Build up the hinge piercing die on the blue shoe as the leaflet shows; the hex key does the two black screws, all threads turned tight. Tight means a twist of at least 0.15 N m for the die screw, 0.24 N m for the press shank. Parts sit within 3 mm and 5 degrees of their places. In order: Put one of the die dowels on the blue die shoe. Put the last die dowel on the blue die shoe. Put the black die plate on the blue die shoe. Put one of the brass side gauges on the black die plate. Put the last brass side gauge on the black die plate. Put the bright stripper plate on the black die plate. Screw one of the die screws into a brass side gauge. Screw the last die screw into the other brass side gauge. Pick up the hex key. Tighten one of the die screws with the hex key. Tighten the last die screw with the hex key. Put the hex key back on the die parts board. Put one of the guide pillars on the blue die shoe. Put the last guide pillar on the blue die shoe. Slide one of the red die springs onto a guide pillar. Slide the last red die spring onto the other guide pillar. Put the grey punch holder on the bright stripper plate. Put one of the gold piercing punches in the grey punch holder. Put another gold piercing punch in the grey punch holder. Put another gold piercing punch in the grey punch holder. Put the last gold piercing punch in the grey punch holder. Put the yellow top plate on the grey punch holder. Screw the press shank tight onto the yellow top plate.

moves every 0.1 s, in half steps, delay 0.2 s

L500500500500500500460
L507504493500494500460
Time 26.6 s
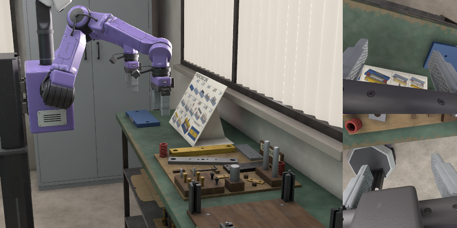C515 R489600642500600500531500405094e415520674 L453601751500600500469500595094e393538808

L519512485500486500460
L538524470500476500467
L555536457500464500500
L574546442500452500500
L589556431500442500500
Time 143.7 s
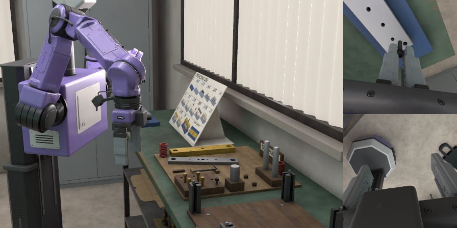C515 R470600522500600500474500403094e422518584 L451630839501600499410501543012e409576766

hold
hold
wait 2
L503502500
L503506500
L501512499503500500500
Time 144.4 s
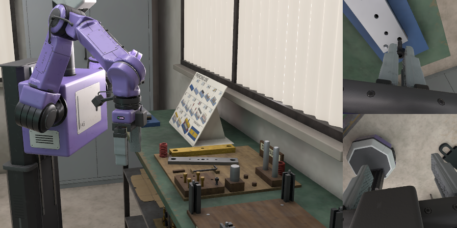C515 R470600522500600500474500403094e422518584 L450632842500600499408500538012e412577767

L501514499
L500514500
L500514500
L500514500
L500514500
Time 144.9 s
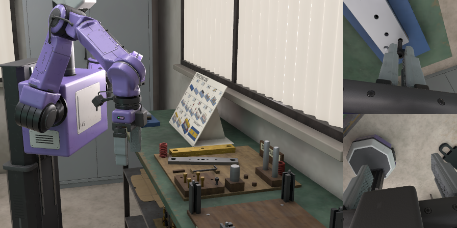C515 R470600522500600500474500403094e421518584 L450634841500600500408500538012e411578767

L499514501
L499514501
L500514500
L500514500
L500516500
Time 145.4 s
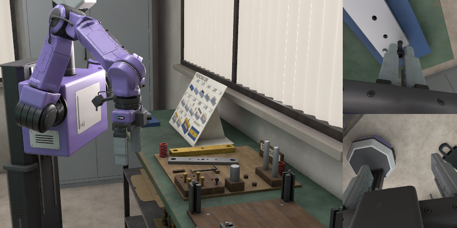C515 R470600522500600500474500403094e422518584 L450637842500600500408500538012e411580767

L500516500
L500516500
L500514500
L500514500
L500514500
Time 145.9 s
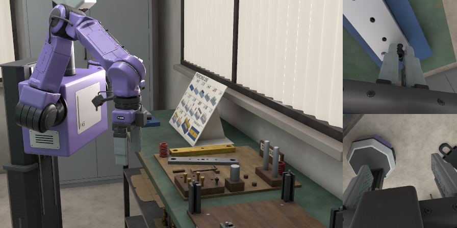C515 R470600522500600500474500403094e422518584 L450640842500600500408500538012e411581767

L500514500
L500514500
L500514500
L500512500
L501510501
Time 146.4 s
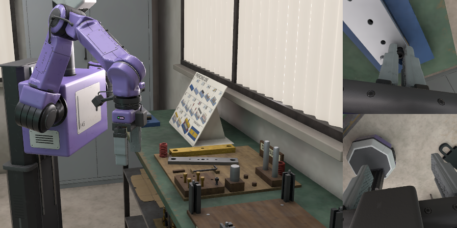C515 R470600522500600500474500403094e422518584 L450643842500600500408500538012e411583767

hold
hold
hold
L501510501499516501500
L501508501499558501500
L501506501499602501500
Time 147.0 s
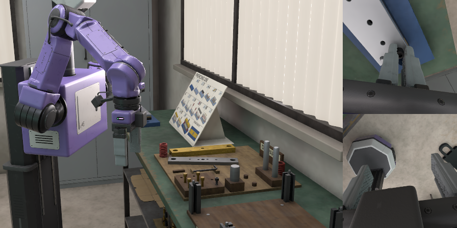C515 R470601521500600500474500403094e422518584 L450643842500600501408500538012e411583767

L501506501499632501500
L501506501500644500500
L501506501500646500500
L501504501500648500500
L501504501500648500500
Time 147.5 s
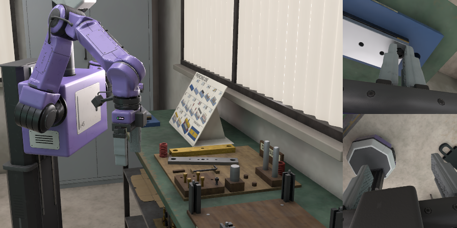C515 R470601521500600500474500403094e422518584 L450643842500600500457500590012e412582767

L501506501500648500500
L503504503500648500500
L503504503500648500500
L503504503500648500500
L503506503500648500500
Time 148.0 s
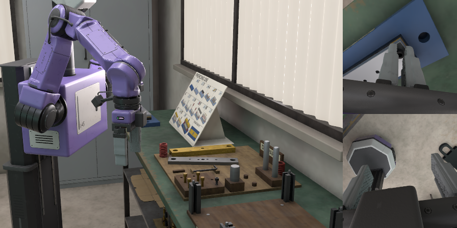C515 R470601521500600500474500403094e421518584 L450643842500600500554500584012e412581767

L503504503500648500500
L503506503500648500500
L503506503500648500500
L503506503501648499500
L503504503501648499500
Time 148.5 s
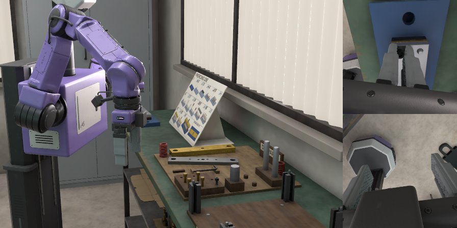C515 R470601521500600500474500403094e421518584 L450643842500600499600500498012e413580768

L504504502500648500500
L504506502500648500500
L503506500500648500500
L503506500500648500500
L503504500500648500500
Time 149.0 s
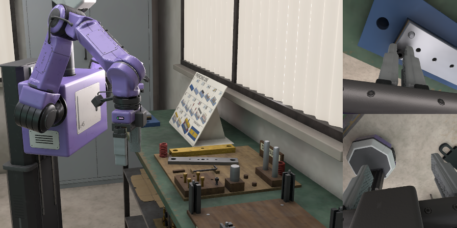C515 R470601521500600500474500403094e422518584 L450643842499600500550500414012e414579767

L503504500500648500500
L503506500499648499500
L503506500499648499500
L503504500500650500500
L501504501500650500500
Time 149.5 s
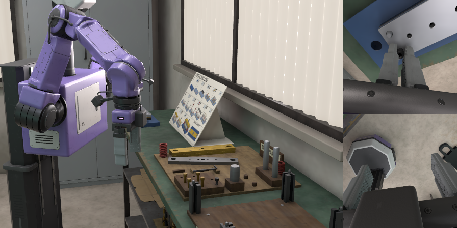C515 R470601521500600500474500403094e422518584 L450643842500600500453500412012e413578767

L501504501500632500500
L501504501500590500500
hold
hold
hold
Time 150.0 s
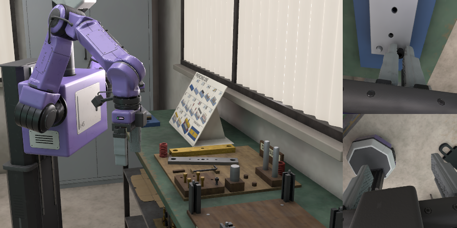C515 R470601521500600500474500403094e421518584 L450644842500600501402500480012e413578767

hold
L501502501500500500510
L501502501500500500508
hold
L500498500
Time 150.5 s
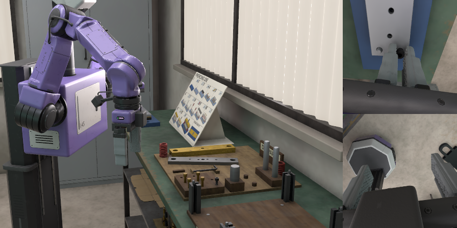C515 R470601521500600500474500403094e422518584 L450644842500600501401500483022e413578767

L500488497
L500476497
L505464490
L511458479
L519466455
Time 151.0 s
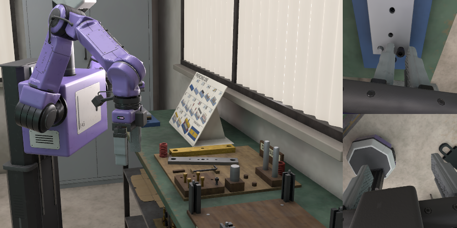C515 R470600522500600500474500403094e421518584 L450642842500600501401500483020e413577767

L530478429500502500506
L544492400
L556498375
L565500355497502500500
L570500343497502500500
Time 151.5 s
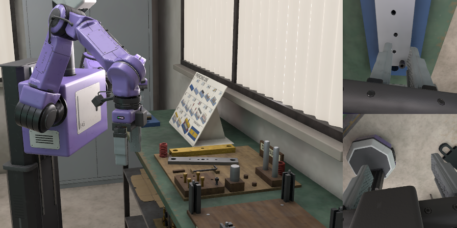C515 R470600522500600500474500403094e422518584 L456637830500600501401500484026e405573765

L572502336
L572502333497502500500
L572502333e490498495
L572502333499504499500e504498502
L569502333
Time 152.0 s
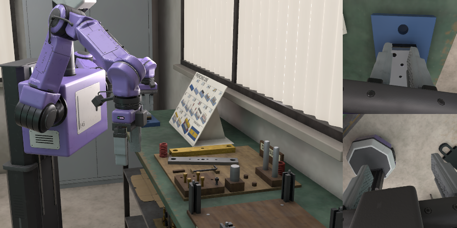C515 R470600522500600500474500403094e422518584 L470637799499600501401500485026e396571761

L569502333499504499500
L568502331
L568502331497502500500
L566502330497502500500
L563502330497504500500
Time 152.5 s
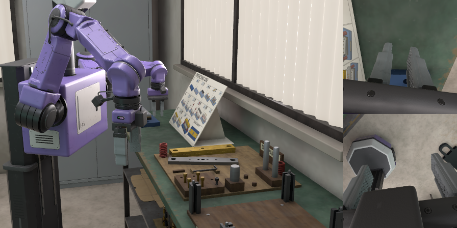C515 R470600522500600500474500403094e422518584 L484637765500600501401500487026e399572762

L562500328
L561502330
L561502330499502499500
L558502330499502499500
L556500328499504499500
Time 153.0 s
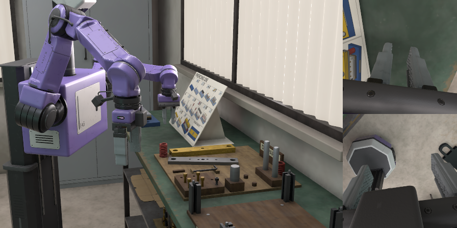C515 R470600522500600500474500403094e422518584 L496638732500600500401500489026e419577768

L555500327
L555500327
L555502327499502499500e672542420
L552502327e661544406
L549502324497504500500
